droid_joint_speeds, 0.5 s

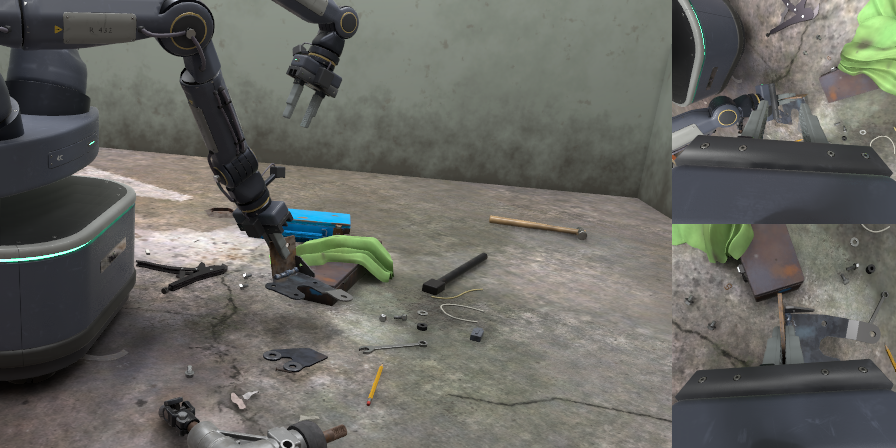R joints -32 97 1 65 75 -15 72, 521 203 135, 43 31 -85, 80 -56 20, 4. L joints -7 62 -57 59 35 92 -90, 525 332 398, -31 -27 -91, 74 53 -41, 40. Torso joints 12. Camera 612 -1168 612, 1 96 -28, 100 2 9

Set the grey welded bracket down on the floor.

[0.06, 0.36, -0.02, -0.39, 0.04, 0.03, -0.06, 1.00, 0.00, -0.01, 0.00, 0.00, 0.00, 0.01, 0.00, 0.63, -0.006]
